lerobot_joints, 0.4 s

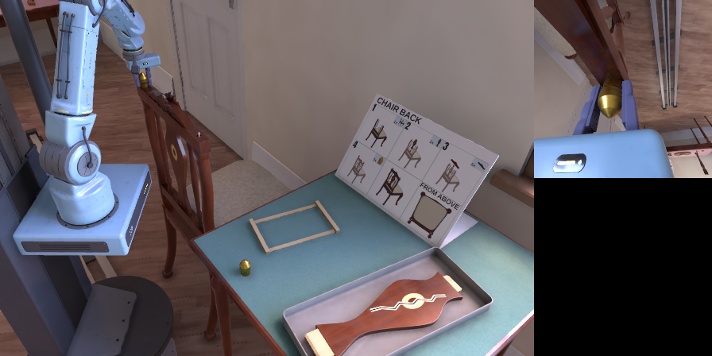R joints -63 22 23 110 -27 60 -43, 131 441 979, 0 -1 -100, -88 -47 1, 28. Torso joints 473. Base. Camera 572 -908 1645, -1 78 -62, 100 1 0
{"j1.pos": -62.9, "j2.pos": 21.6, "j3.pos": 22.9, "j4.pos": 110.1, "j5.pos": -26.6, "j6.pos": 59.6, "j7.pos": -42.8, "grip.pos": 39, "t1.pos": 473.1, "forward.pos": 0.0, "left.pos": 0.0, "turn_left.pos": 0.0}

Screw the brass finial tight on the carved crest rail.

{"j1.pos": -71.6, "j2.pos": 22.1, "j3.pos": 12.4, "j4.pos": 107.8, "j5.pos": -22.1, "j6.pos": 59.9, "j7.pos": 2.6, "grip.pos": 0, "t1.pos": 473.2, "forward.pos": 0.0, "left.pos": 0.0, "turn_left.pos": 0.0}
